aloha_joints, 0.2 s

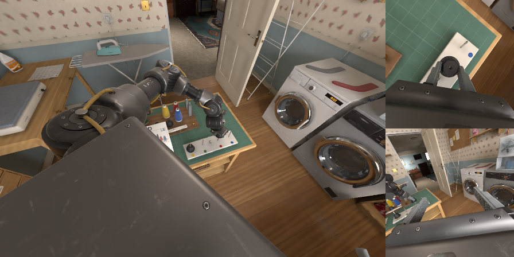R joints -36 26 40 136 -41 6 -132, 371 -360 1135, 88 47 -7, 47 -88 0, 110. L joints 74 36 -107 102 -51 -40 -36, 544 232 918, 42 -2 -91, -6 -100 0, 39. Torso joints 891. Base. Head 43 54. Camera 104 50 1577, 43 40 -81, 68 -73 0
[1.285, 0.623, -1.871, 1.783, -0.891, -0.693, -0.635, 0.36, -0.624, 0.459, 0.698, 2.374, -0.715, 0.113, -2.311, 1.00, 0.891, 0.000, 0.000, 0.000, 0.748, 0.945]

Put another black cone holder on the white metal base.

[1.274, 0.621, -1.874, 1.772, -0.875, -0.696, -0.650, 0.25, -0.624, 0.459, 0.699, 2.374, -0.715, 0.113, -2.311, 1.00, 0.891, 0.000, 0.000, 0.000, 0.746, 0.945]
